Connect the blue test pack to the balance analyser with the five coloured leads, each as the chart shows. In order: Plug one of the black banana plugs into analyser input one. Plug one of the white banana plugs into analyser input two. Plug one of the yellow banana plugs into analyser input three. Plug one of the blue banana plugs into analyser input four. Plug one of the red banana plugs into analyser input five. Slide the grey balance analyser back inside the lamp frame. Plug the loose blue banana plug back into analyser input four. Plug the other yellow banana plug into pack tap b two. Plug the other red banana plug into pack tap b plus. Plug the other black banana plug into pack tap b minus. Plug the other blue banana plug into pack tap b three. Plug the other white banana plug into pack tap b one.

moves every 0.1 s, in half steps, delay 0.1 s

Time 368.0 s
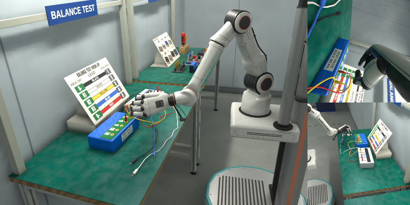C525 R468648550427535558433480428008t524546654i525588657m509561605r486558592l469556582e597548563

R519476452455526497500r500499502l501500502
R516482451453526495500
R514488449453526495500l501499501
R514494451453526495500
R513500453452528494500
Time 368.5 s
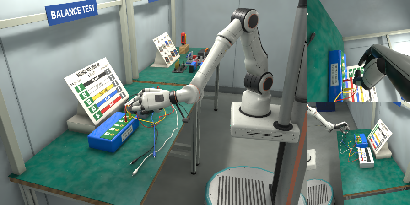C525 R473646536442563552418457461007t524546654i525588657m509561605r486557594l470555584e602547559

R509504456454528493500
R505510459454528491500
R504516461454528491500
R502520465454530491500
R503522469456530489500
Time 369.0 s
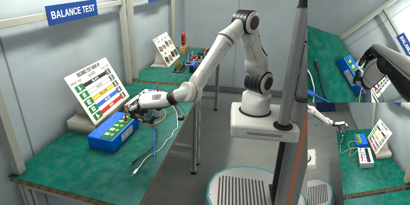C525 R475652524460586531410456505007t524546654i525588657m509561605r486557594l470555584e600548554

R501524471456530489500
R500528474458530489500
R500528474458532489500
R500528476460530488500
R499526482464528490500
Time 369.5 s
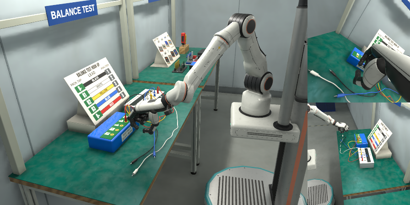C525 R475660514475597502414476545007t524546654i525588657m509561605r486557594l470555584e595552551

R499526484468526491500
R497528484472524490500
R497536482474522490500
R493548483483516493500
R491556483493508493500
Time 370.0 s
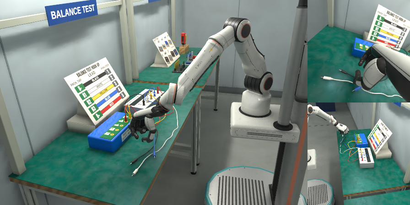C525 R474671508481597483425497566007t524546654i525588657m509561605r486557594l470555584e589556548

R490552485499502494500
R492538489501500496500
R497520496
R500504500
hold
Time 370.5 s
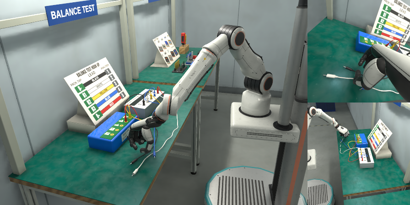C525 R472680506485597483426500567007t524546654i525588657m509561605r486557594l470555584e583562544

hold
hold
R490514489500498500500
R480530477500496500500
R480542477500496500500
R488540486500496502500
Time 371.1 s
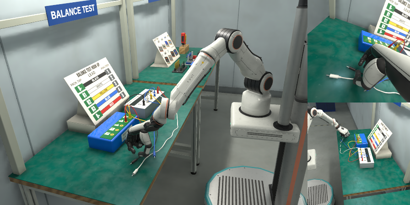C525 R469686502486597483424500565007t524546654i525588657m509561605r486557594l470555584e579567541

R495532495
R500522498
R502512502
hold
Rt500501500i500499500r500500499
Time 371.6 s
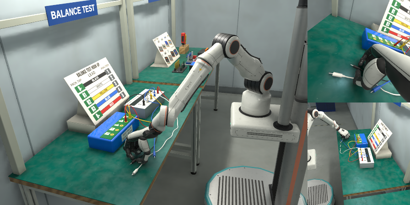C525 R468691501485597483424500565007t524546654i525587656m509561605r486557594l470555584e577570540

Rt501503499i501497499m500500496r500501496l500501497
Rt501505499i501495498m500499495r500500496l501501496
Rt501507498i501492497r500500496
R502498502t501508498i501492497m500500495r500500496l501501496
R502498502t501507498i501494498m500500495r500500496
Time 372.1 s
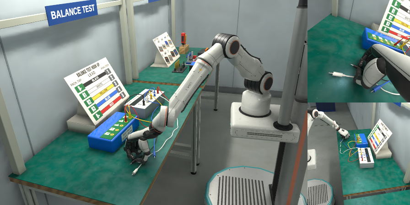C525 R468691501485597483424500565000t525552652i526581654m509560599r486557589l470556580e577570540

Rt500506498i501494498m500500496r500501496l501501497
Rt500504499i500496499m500500496r500501496l500501497
R502500502t500501500i500499500m500500496r500501496l500501497
Rt500501501i500499501m500501497r500501497l500501497
Rm500502499r500502499l500500499
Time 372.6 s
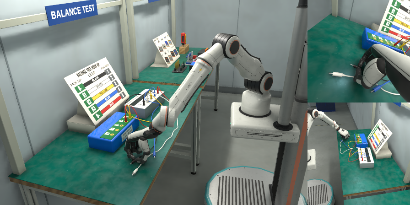C525 R468691501485597483424500565000t525553653i526581655m509561592r486558583l469558575e577570540

Rm500502502r500501501l500500501
Rt500503499i501497499
hold
hold
Rt500502500i500498500m500500502r500500501l501499502
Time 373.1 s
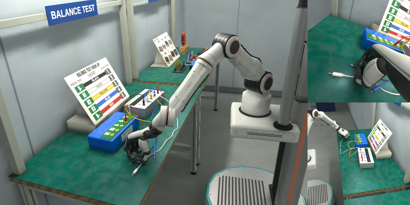C525 R468691501485597483424500565000t525553653i527580655m509563594r486559584l469558575e577570540

Rm500499503r500499502
Rr500499502l501499502
hold
Rt499503499i500496498
hold
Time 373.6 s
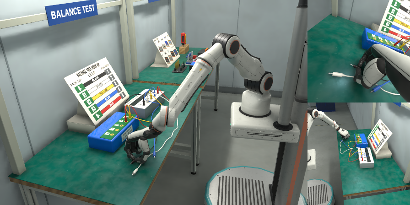C525 R468691501485597483424500565000t525554653i526581656m509562597r486558586l470557578e577570540

Rt500504499i501495498m500501498r499501499l500501499
R502500502t500505498r499501498
R503486504i501494498
R503470504500498502500t500503499i500497499
R505452503503492508500t500502500m500499502r500500501l501499501
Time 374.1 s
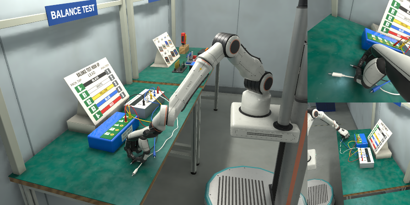C525 R468688501484597483423499564000t524554653i526580656m509563595r485559585l469558577e578568541

R505444503509484509500
R505444503518478509500t501504499i501496499m500500501l501500500
R504450501524474510500i501496498m500501499r500500499
R506454501526470510500t501505498i501495498m500501498
R505452503528468512500t501506497i501494497
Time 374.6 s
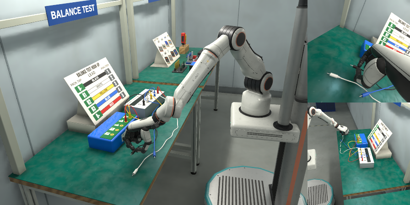C525 R468675502478597496412482545000t525554654i526580656m509563595r486559585l470558577e585561543

R504448510532468513500i501493497
R504444514537464514500t501507497
R501444520539464514500t501508496i501492496
R500448524539466514500t501509496l500500499
R499452531539468514500
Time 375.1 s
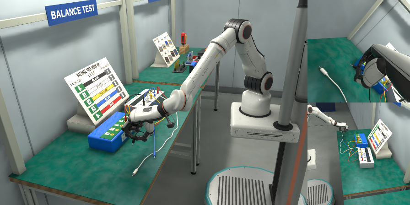C525 R468660508464591520408462504000t525554654i526579656m509563594r486559585l470558577e592555548

R500454535541468514500t501510495i502491495m500500499r500501498
R498456541543468513500
R497458543543470513500t501511495i502489495m500500498r500501498l501501499
R497462545543472513500
R498464549547472513500t501512494i502488494r500501498l500501499
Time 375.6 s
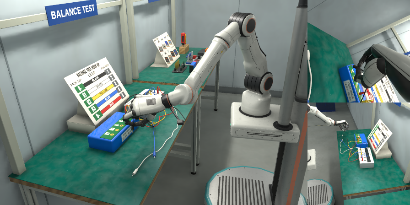C525 R466648519444572541418458461000t525554655i526579657m509563593r486560583l470558575e598549554

R498468553546474511500
R499470559546476511500t502514493i503487492m500501498l500500499
R499476559546476509500
R497480559546478509500t502515493i503486492m500501498r499501498l501500498
R493484558542482507500
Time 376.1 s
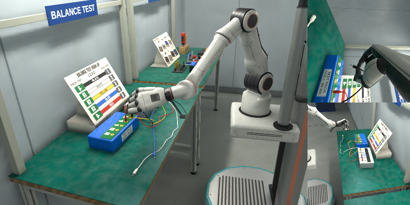C525 R464639535428545552434477428000t525554655i527579657m509564590r486561581l469559574e602546562

R489492555539484506500
R478496552535486506500
R470502549531488505500
R457510545523494502500
R444518543512500502500
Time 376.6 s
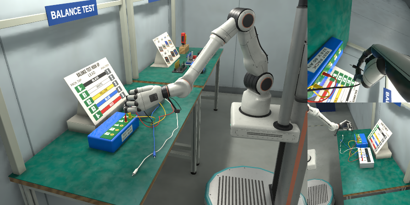C525 R456638549420524554444499417000t525555655i528579657m509564590r485561580l469559573e597547565

R445518537504504501500
R456514529500506502500
R476506516
R495500507
Rt501513493i500486492m500500499r500500499l500501500
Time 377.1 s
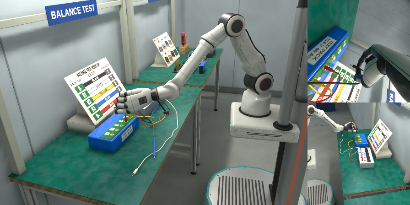C525 R446642555421522557441500419000t525555655i528579657m509564590r485561580l469559573e589552565

Rt500508496i499491495m500500498r500501499l500501499
Rt500505497i500493496
hold
Rt501506497
Rm500500501
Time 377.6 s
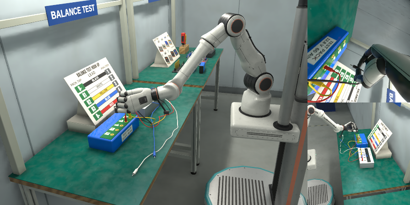C525 R446641555421522557441500419000t525554654i526579657m509564588r486562579l468560572e589552565

hold
hold
R502516502
R504538501500500502500
R504552501501500504500t500508496
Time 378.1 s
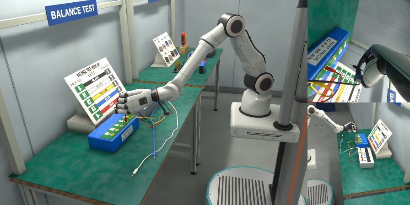C525 R446645555421522557441500419000t525554654i526579657m509564589r486562579l468560572e586553564

R504554501
R504550501t501509496i502491495l501500501
R504542501t501511495i502490494
R504530501t501512494i502488493
R502520502t501511495i502489494
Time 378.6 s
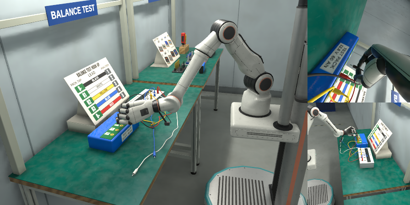C525 R447658555421521557441499419000t525554654i526579657m509564589r485562579l469560572e579559562

R502510502t501509496i502491495
Rt500507497i501493497m500500499
hold
Rt501507497
hold
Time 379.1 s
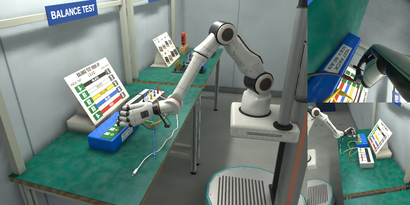C525 R447660555421521557441499419000t524554655i526579657m509564588r485562579l469560572e578560562

hold
hold
R502496500500500502500
R504498499
R504502501
R502504502
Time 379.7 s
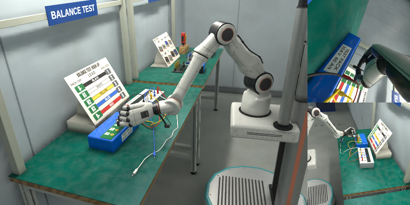C525 R447660555421520557441499419000t525554655i526579657m509564588r485562579l469560572e577560562

R500504502
R502504502
R502504502
R502502502
Rt501508496i502492496m500500501
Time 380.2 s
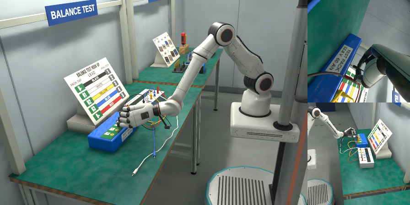C525 R447661555421520557441499419000t524554655i526579657m509564588r485562579l469560572e577561561

Rt501510495i502491495
Rt501511494i502489494
Rt502513494i502487493
R504494501t503515493i503486492
R502488502t503516492i503485491
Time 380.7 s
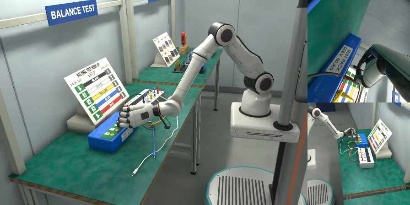C525 R447661555421520557441499419000t524554655i526579657m509564589r485562579l469560572e577561562

R502488502t502514493i502487493
R502490502t501509495i501491495m500500499l500500499
R504494501t501507496i502493496
R506496501
R506500501l501500500
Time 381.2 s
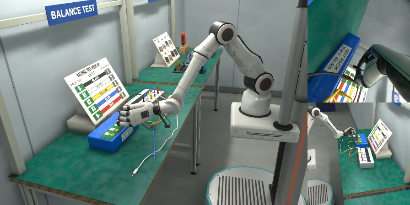C525 R447660555421520557441499419000t524554655i526579657m509564588r485562579l468560572e578560562

R502502500m500500501
R502504500
R502504502
R502504502
R502504502
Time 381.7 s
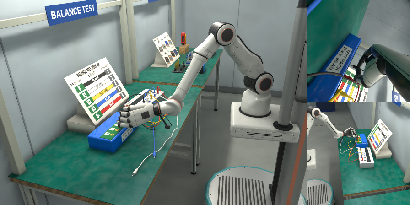C525 R448661555421520557441499419000t525554655i527579657m509564589r486562579l468560572e577561561

R502502502
hold
hold
hold
hold
R502500502t501509496i501491496
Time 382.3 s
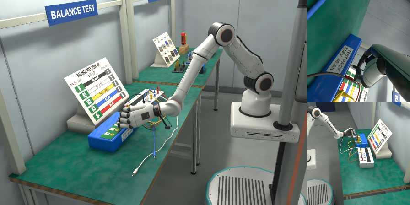C525 R447662555421520557441499419000t525554655i527579657m509564589r486562579l468560572e577561561

R502502500
R502504500t501510495i501490495
R502506502t502512494i502489494
R502506502t502514493i502487492
R503506504t503515492i503485491
R503508504t503517491i503484490
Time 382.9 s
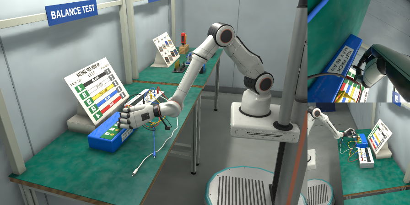C525 R447663554421520557441499419000t524554655i526579657m509564589r486562579l468560572e576562561

R505508503t503519490i504482489
R505510503
R505514503
R507518505
R507518507
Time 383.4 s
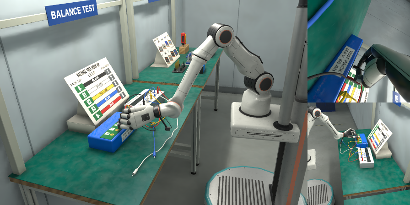C525 R447664555420520557441499419000t523555655i526579657m509564589r486562579l468560572e575562561

R505520507
R503520506
R505520503
R506518501
R507518503
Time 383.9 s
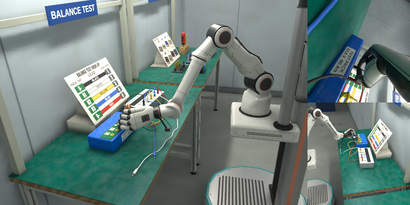C525 R447665555420520557441498419000t521555655i526580657m509564589r486562579l468560572e574563561

hold
R507512505
hold
hold
R507508503t505516491i503483490m500500501r500499501l501499501
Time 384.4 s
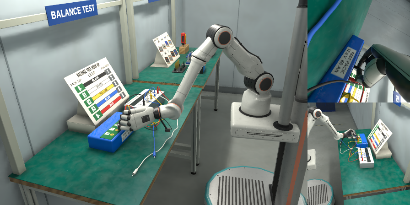C525 R447665555420520557441498419000t521555655i526580657m509564589r486562579l468560572e574563561

R507506503t504507495i502492494m500498506r500500504l502497503
R507502503t503496500i500503498m500499507r501495508l502497506
R507500503t503491501i499507499m500499509r500496512l501498508
Rt502490501i499507500l500499506
R506492499t500494500r500500506
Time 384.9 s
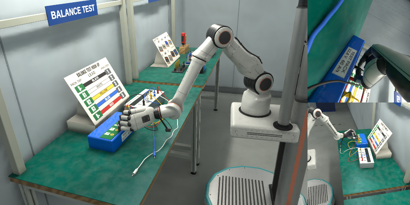C525 R448666555421521557441499419005t524548655i525586656m509562599r486557591l470556580e574563561

R516488489m499500503l500500502
R531484479m499500503l500500502
R546478468i500499500m500500503l500500503
R555472465m500500503
R549464468t500501500m500500503l501500502
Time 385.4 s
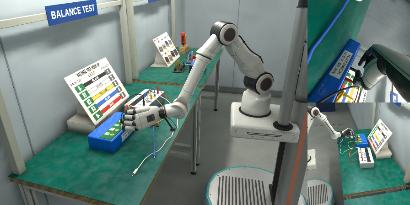C525 R457662549420521557442499419008t524546654i525587657m509562603r486557594l469556584e581558559

R540462473
R524476486
hold
hold
R500498502
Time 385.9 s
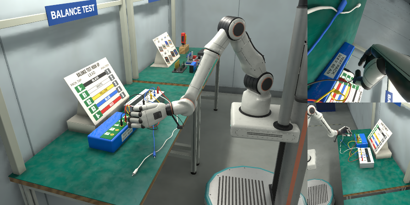C525 R462657545421521557441499419007t524547654i525587657m509562605r486557594l470556585e587554558

hold
R502490500e500492498
R502476500e500478498
R502460502e500464500
R502450502e504456501
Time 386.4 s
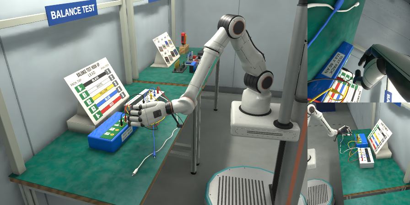C525 R462652545421520557441499419007t524547654i525587657m509562605r486557594l470556585e587550558

R502446502e507454503
R502450502e504456501
R502456502e500458500
R502458502e500460498
R502458502e498460498
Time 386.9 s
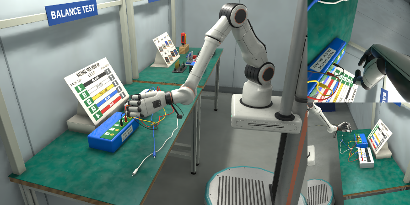C525 R462639545421520557441499419007t524547654i525587657m509562605r486557594l470556585e588538558

R502456502e500460498
R502456502e500460500
R502458502e500460498
R502466502e493464497
R502478502e489474496
